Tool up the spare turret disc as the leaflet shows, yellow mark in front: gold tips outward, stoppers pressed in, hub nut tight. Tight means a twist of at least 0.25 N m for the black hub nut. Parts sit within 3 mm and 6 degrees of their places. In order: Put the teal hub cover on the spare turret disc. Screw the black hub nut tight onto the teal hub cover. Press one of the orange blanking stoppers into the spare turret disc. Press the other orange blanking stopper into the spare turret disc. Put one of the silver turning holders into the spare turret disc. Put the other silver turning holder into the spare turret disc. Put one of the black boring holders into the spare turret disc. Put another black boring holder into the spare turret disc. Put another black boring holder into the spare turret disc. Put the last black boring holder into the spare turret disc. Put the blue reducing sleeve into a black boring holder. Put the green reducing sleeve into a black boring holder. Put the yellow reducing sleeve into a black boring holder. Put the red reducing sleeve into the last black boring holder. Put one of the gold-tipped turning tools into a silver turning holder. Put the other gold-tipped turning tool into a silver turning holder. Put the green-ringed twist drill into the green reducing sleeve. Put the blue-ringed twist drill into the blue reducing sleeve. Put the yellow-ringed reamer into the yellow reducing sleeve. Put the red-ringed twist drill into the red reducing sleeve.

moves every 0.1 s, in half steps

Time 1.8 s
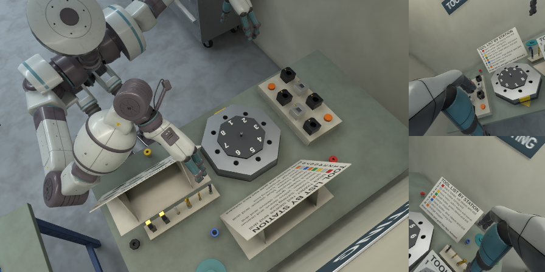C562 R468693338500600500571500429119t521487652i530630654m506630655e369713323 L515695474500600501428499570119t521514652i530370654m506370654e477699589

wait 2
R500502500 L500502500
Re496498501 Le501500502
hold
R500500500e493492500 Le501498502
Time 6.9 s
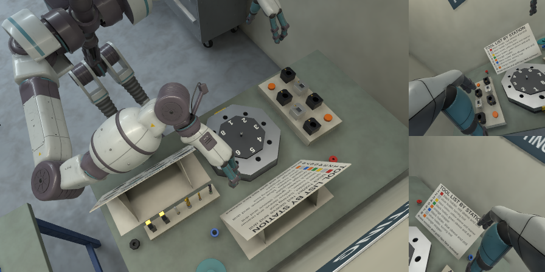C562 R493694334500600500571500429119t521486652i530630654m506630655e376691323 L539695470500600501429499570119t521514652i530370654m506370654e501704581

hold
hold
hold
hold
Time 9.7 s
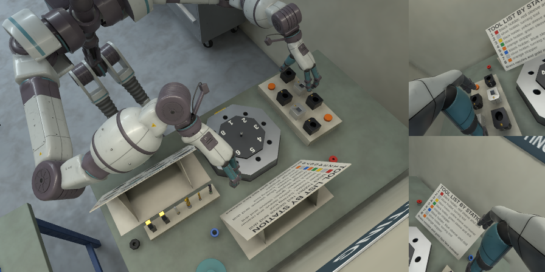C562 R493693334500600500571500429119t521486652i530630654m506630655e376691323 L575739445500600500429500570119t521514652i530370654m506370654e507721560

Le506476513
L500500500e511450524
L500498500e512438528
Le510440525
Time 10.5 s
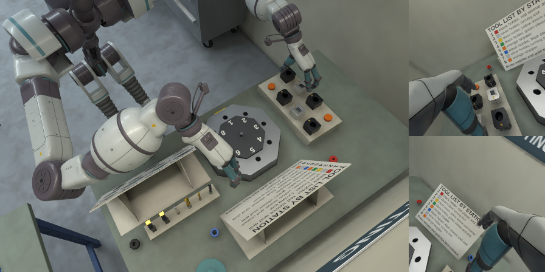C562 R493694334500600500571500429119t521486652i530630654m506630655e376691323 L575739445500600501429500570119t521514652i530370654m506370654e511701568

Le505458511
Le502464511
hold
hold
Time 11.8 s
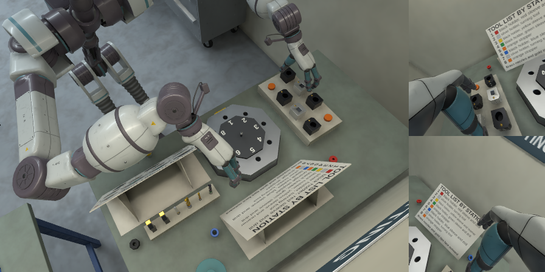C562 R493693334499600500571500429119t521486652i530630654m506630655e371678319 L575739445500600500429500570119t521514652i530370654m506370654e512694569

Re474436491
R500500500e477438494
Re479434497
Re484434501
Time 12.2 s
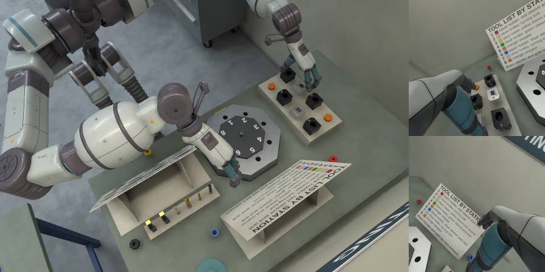C562 R493694334499600500571500429119t521486652i530630654m506630655e366664318 L575739445500600500429500570119t521514652i530370654m506370654e512694569

Re482436502
Re484432506
Re488434508
Re488434511 Le500502500
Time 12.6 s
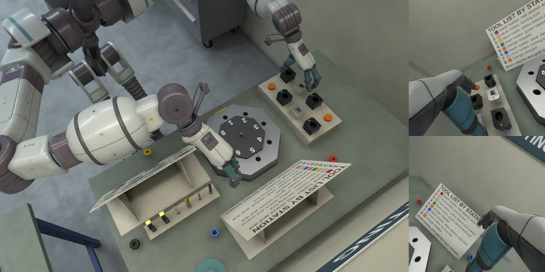C562 R493693334500600500571500429119t521486652i530630654m506630655e363649319 L575739445500600500429500570119t521514652i530370654m506370654e512694569

Re489436512
Re491434516
Re495436518
Re496438519
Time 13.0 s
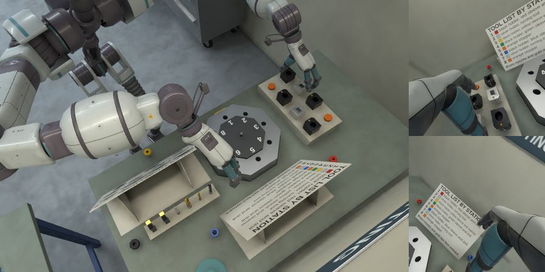C562 R493694334499600500571501430119t521486652i530630654m506630655e362636322 L575739445500600500429500570119t521514652i530370654m506370654e512695569

Re498436523
hold
hold
hold
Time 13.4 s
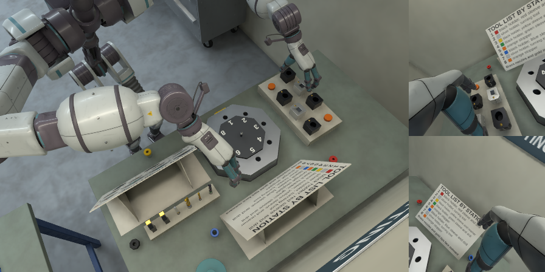C562 R493693334500600500571500429119t521486652i530630654m506630655e361628325 L575739445500600500429500570119t521514652i530370654m506370654e512695569

hold
hold
Ri501500500
Ri502500500m502500500
Ri503500500m503500500
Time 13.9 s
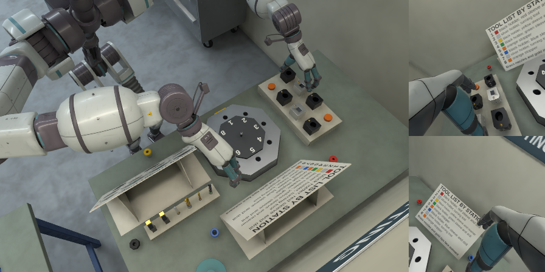C562 R493693334500600500571500429119t521486652i531629654m506630655e361628325 L575739445500600500429500570119t521514652i530370654m506370654e512695569

hold
hold
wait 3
R498512489t500503501i501494501m500497500
R498526475t500506501i501491501m500493500
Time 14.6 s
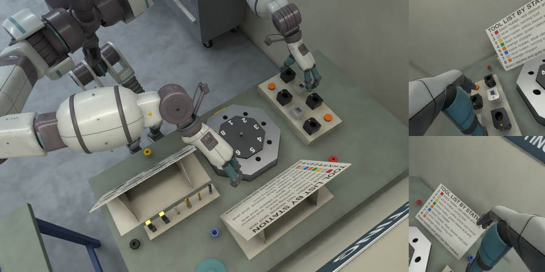C562 R493694333500600500571500430119t521487652i533628654m509630654e361628325 L575739445500600500429500570119t521514652i530370654m506370654e512695569

R494548456t500509501i500489500m500491500e489526488
R492562438t500510501i500490500m500490500e486530486
R491572429t500510500i500490500m500490500e483542482
R490576427t500510500i500490500m500489500e486544483
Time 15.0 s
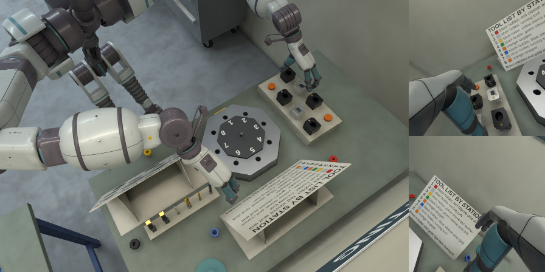C562 R491706321499600500571501430096t522499654i534613655m509617654e359635322 L575739445500600500429500570119t521514652i530370654m506370654e512694569

R489580426t500510500i500490500m500489500e486548483
R490574425t500510500i500490500m500489500e488542486
R489580426t500511500i500489500m500489500e491546487
R490576427t500510500i500489500m501489500e491544487
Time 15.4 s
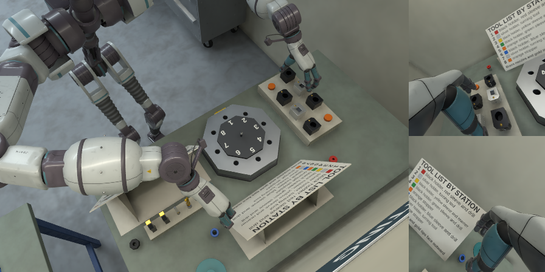C562 R489723306499600501571501430069t522512654i534600655m509603654e356645319 L575739445500600500429500570119t521514652i530370654m506370654e512695569

R490578427t500509500i500495500m501489500e493544490
R489578426t500509500i500495500m500495500e499546491
R489580426t500502500m500496500e500544493
R491578426t500503500
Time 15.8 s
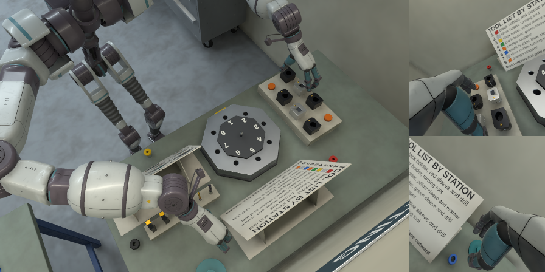C562 R486740290499600501571501430050t522522654i534592655m509593654e356654317 L575739445500600500429500570119t521514652i530370654m506370654e512694569

R491578426
R491576426t500508499i500496499m500496499
R490578427t500502500i500501500m500499500e512546499
R490578427i500501500e516546502
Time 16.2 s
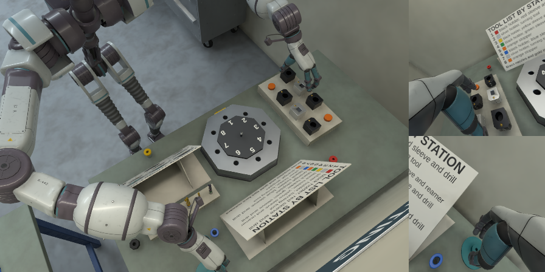C562 R484757274499600501571501430043t522527653i534589654m509590654e359665316 L575739445500600500429500570119t521514652i530370654m506370654e512695569

R491574433499500498500e517546503
R492572445m500501500e519546504
R497556466e517536503
R500538486e509524503
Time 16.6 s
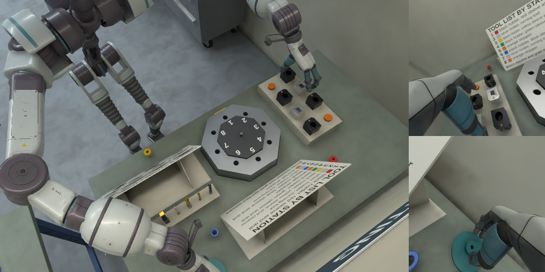C562 R482772263499600501571501430046t521525653i534591654m509591654e363674317 L575739445500600500429500570119t521514652i530370654m506370654e512695569

R501520497e506510501
hold
hold
hold
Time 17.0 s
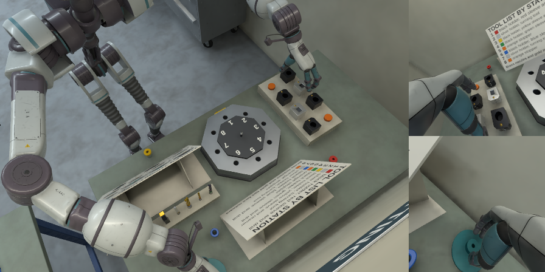C562 R482774262500600500571501430046t521525653i534591654m509591654e364675317 L575739445500600500429500570119t521514652i530370654m506370654e512695569

hold
hold
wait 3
R500512500500498500500
R500526500
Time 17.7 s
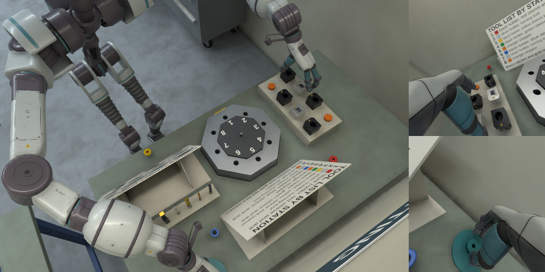C562 R483776262500600500572501430046t521525653i534591654m509591654e364676317 L575739445500600500429500570119t521514652i530370654m506370654e512695569

R498530501
R500524500
R500512500
hold
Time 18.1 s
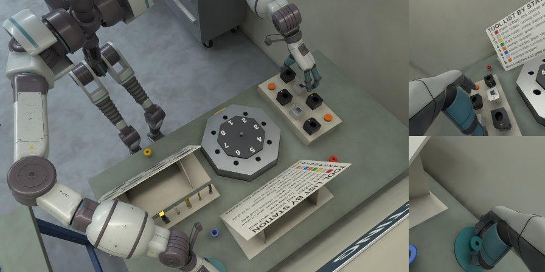C562 R483780262500600501572501430046t521525653i534591654m509591654e365679318 L575739445500600500429500570119t521514652i530370654m506370654e512695569

hold
hold
Rt500503500i500499500m500498500
Rt500506500i500496500m500495500
hold
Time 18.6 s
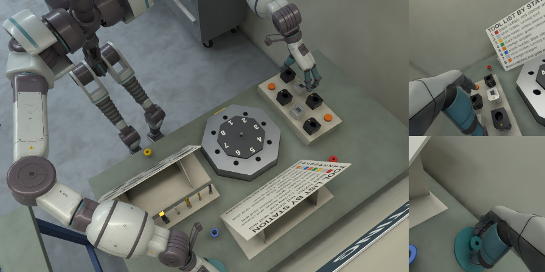C562 R482780262500600500572501430039t522529654i534589654m509588654e365679318 L575739445500600500429500570119t521514652i530370654m506370654e512695569

Rt500505500i500496500m500495500
Rt500505500i500496500m500495500
Rt500500499i500496500m499500500
Ri500496500
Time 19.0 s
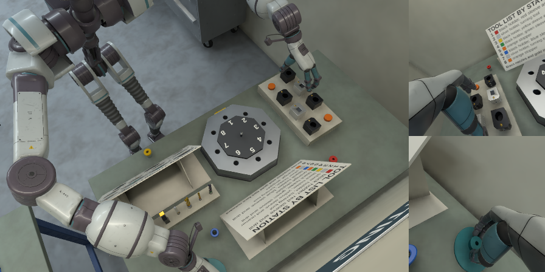C562 R482780262500600500572501430035t522530653i534585655m509586655e365679318 L575739445500600500429500570119t521514652i530370654m506370654e512695569

Rt500505499i500499500m500497499
Rt501513498i499497499m500494498
hold
R500498500t501514497i499495498m500494498
R500484500m500493498
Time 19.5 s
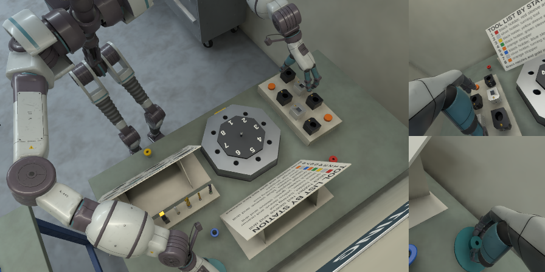C562 R482780262500600500572501430032t522533653i533585654m509585654e365679318 L575739445500600500429500570119t521514652i530370654m506370654e512695569

R500464500t501512497
R500432500t501514497i500494499m500492498e489462495
R499410503t501516497i499493499e482452495
R501394504t501517496i499492499m500491497e482446495
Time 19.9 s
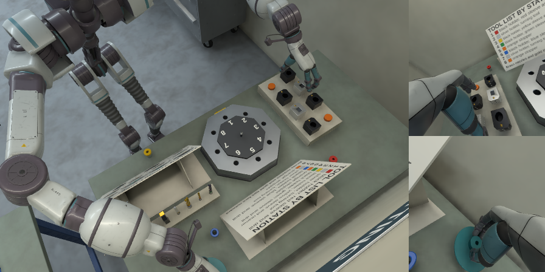C562 R483767262500600500572500430032t522533653i534585654m509585655e362672317 L575739445500600500429500570119t521514652i530370654m506370654e512695569

R499394510e479446497
R502396525i499492498e477444498
R503406544e476448500
R504428570e478456500
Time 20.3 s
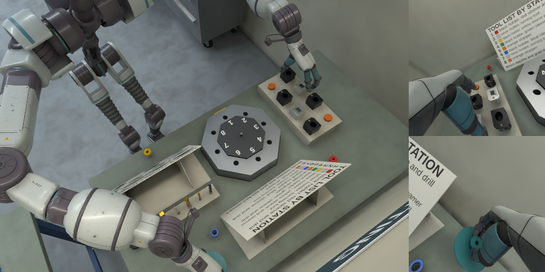C562 R483746267500600500572500430031t522533653i534584654m509585655e356661316 L575739445500600500429500570119t521514652i530370654m506370654e512695569

R506446588e484460501
R508474601e489470502
R506492606e497478502
R508498608e504486502
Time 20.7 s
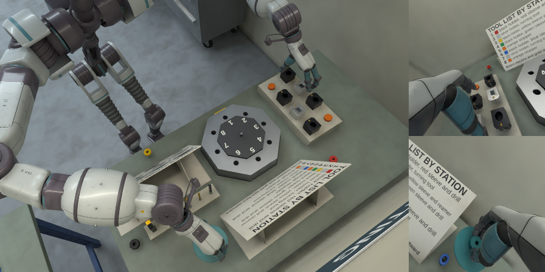C562 R484739288500600500572500430031t522533653i534584654m509585654e353654317 L575739445500600500429500570119t521514652i530370654m506370654e512695569

R508504608e509488503
R512502608e518488505
R512502608e523488506
R515504608e532490508
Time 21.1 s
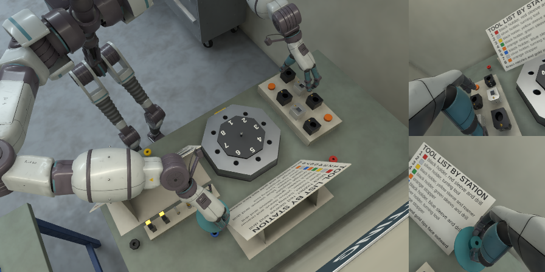C562 R486739311500600500572500430031t522533653i534584654m509585654e356651317 L575739445500600500429500570119t521514652i530370654m506370654e512695569

R519504608e540492509
R524504607e546496510
R525504606e552496513 Le499496503
R530498603e560494518
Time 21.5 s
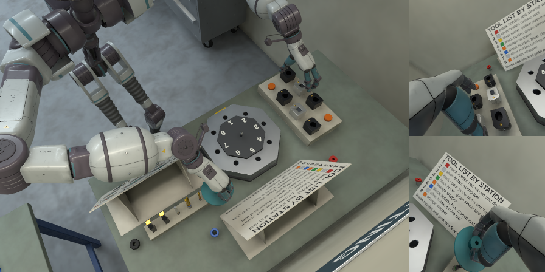C562 R491740334500600500572500430031t522533653i534584654m509585654e366650320 L575739445500600500429500570119t521514652i530370654m506370654e512695569

R532500601e568494522
R533506603e573496526
R539500601e575498529
R541502600e577500532
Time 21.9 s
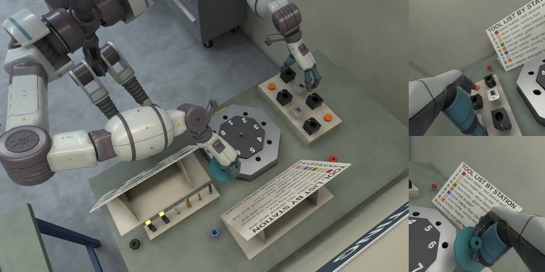C562 R499740355500600500572500430031t522533653i534584654m509585654e380649325 L575738445500600500429500570119t521514652i530370654m506370654e512694569

R541506600e579506536
R545498600e581500542
R544500598e582502546
R543504596e577504547
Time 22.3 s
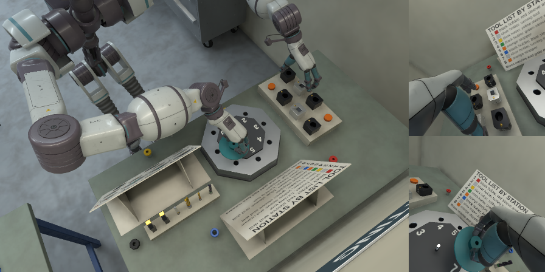C562 R508742377500600500572501430031t522533653i534584654m509585654e397650333 L575739445500600500429500570119t521514652i530370654m506370654e512694569

R542502592e574506549
R534516576e562514542
R525530555e549522534
R515534529e531522520
